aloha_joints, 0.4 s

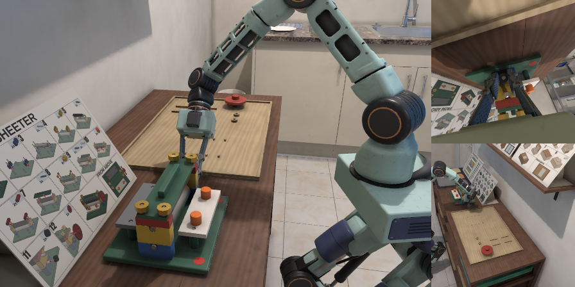R joints 50 40 21 103 36 59 -129, 502 -82 51, 20 68 -70, -96 28 0, 23. Torso joints 239. Base. Camera 503 746 548, -8 -90 -44, -100 9 -1
[0.865, 0.697, 0.372, 1.789, 0.626, 1.022, -2.255, 0.17, 0.239, 0.000, 0.000, 0.000]

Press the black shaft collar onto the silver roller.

[0.875, 0.701, 0.370, 1.786, 0.627, 1.028, -2.259, 0.09, 0.239, 0.000, 0.000, 0.000]
